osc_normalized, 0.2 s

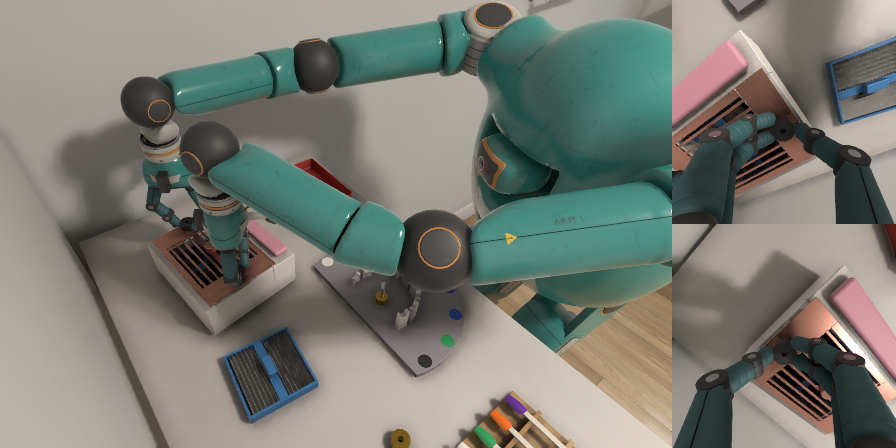R 664 -192 100, 0 0 -100, -96 28 0, 18, tips 0 -19 145, 12 15 146, -12 16 146. L 594 -46 100, 0 -1 -100, 20 98 -1, 19, tips 0 19 145, 12 -17 146, -12 -17 146. Base. Camera 589 418 629, -24 -68 -69, -95 32 2

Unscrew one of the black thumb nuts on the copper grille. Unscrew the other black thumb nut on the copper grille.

[0.001, 0.002, 0.001, 0.002, 0.001, 0.346, 0.67, 0.000, -0.040, 0.007, 0.000, 0.033, 0.007, 0.000, 0.033, 0.007, 0.000, 0.001, -0.004, -0.001, -0.004, 0.332, 0.65, 0.000, 0.041, 0.013, 0.000, -0.027, 0.006, 0.000, -0.034, 0.007, 0.000, 0.000, 0.000]
